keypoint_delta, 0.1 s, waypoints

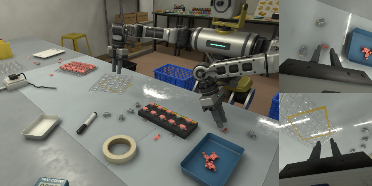R -128 375 936, -12 98 -13, 73 0 -68, 31. L 306 449 583, 38 87 -32, -63 0 -77, 30. Base. Camera 486, -1 48 88, 100 2 0

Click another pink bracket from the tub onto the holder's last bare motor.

R500500500500501500501501500 L501500500500500499499501500 B500500500
